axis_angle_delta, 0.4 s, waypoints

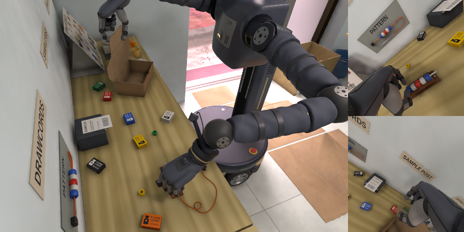R 588 86 300, 0 0 -100, 100 0 0, 21, tips 15 22 124, 15 72 125, 6 44 75, -10 40 66, -21 39 59. L 514 522 30, 1 2 -100, -100 -6 -1, 5, tips 18 -32 106, 18 -62 108, 6 -43 74, -10 -40 66, -22 -40 58. Base. Camera 625 849 628, -23 -70 -68, -95 30 1

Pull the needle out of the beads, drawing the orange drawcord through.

right position: 0.0 0.0 0.0; gripper: 2.1; thumb: 0.0 0.0 0.0; index: 0.0 0.0 0.0; middle: 0.0 0.0 0.0; ring: 0.0 0.0 -0.1; little: 0.0 0.0 0.0
left position: 0.5 -6.8 0.0; rotation: 0.71 -0.70 0.00 3.6; gripper: 0.6; thumb: 0.0 0.0 0.0; index: 0.0 0.0 0.0; middle: 0.0 0.0 0.0; ring: 0.0 0.0 0.0; little: 0.0 0.0 0.0
base: 0.0 0.0 0.0
